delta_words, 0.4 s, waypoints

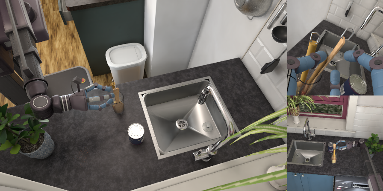R -129 709 404, 92 22 33, 32 12 -94, 35, tips 0 -25 146, 22 13 146, -22 13 146. Camera 1794, 1 87 50, 100 -1 0

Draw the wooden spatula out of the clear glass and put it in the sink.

R right 17 away 6 ccw 1 close 17t500505499i494496498m506496498
